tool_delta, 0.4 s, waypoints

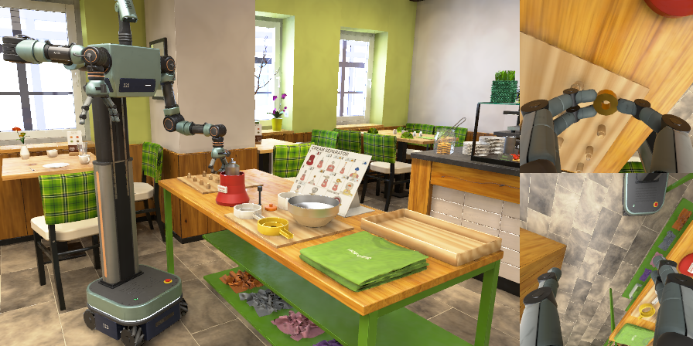R -617 123 1542, 0 100 0, 53 0 85, 126, tips 0 -75 146, 12 74 147, -12 74 147. L -224 462 2129, 0 100 0, -63 0 -78, 24, tips 0 21 129, 12 -20 131, -12 -19 131. Base. Camera 562, 0 21 98, 100 0 0

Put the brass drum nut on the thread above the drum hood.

R500500500500500500500 L583506435500500445485t500489494i500512495m500510495 B500501500
